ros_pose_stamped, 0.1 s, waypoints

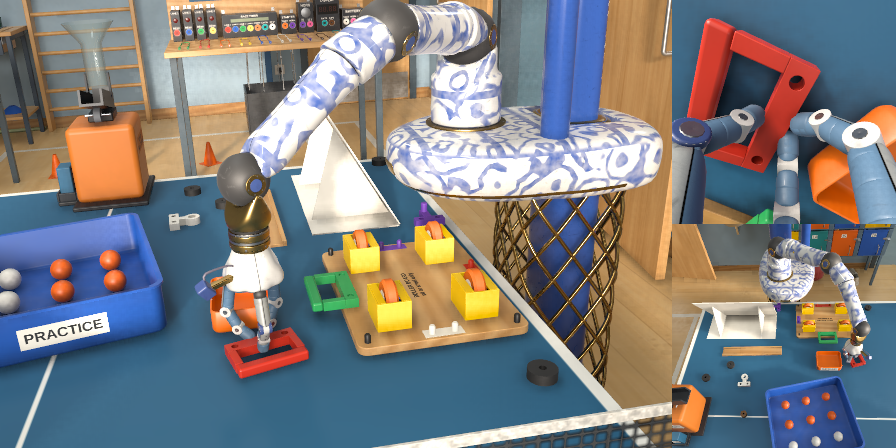R 516 391 20, 1 -1 -100, 18 -98 1, 18, tips 0 -26 147, 12 7 145, -7 8 148. Base. Camera 513 1323 566, -12 -92 -37, -99 15 -5
pose: {position: {x: 0.5163, y: 0.3914, z: 0.0200}, orientation: {x: 0.996, y: 0.092, z: 0.002, w: 0.007}}
gripper: {position: 0.0180}
thumb: {thumb_x: 0.0000, thumb_y: -0.0256, thumb_z: 0.1474}
index: {index_x: 0.0122, index_y: 0.0074, index_z: 0.1447}
middle: {middle_x: -0.0072, middle_y: 0.0084, middle_z: 0.1481}
base: {forward: 0.0000, left: 0.0000, turn_left: 0.000}

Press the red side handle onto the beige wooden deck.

pose: {position: {x: 0.5163, y: 0.3914, z: 0.0240}, orientation: {x: 0.996, y: 0.090, z: 0.001, w: 0.004}}
gripper: {position: 0.0294}
thumb: {thumb_x: 0.0000, thumb_y: 0.0114, thumb_z: 0.1238}
index: {index_x: -0.0224, index_y: -0.0132, index_z: 0.1126}
middle: {middle_x: 0.0302, middle_y: -0.0179, middle_z: 0.1056}
base: {forward: -0.0004, left: -0.0001, turn_left: 0.000}
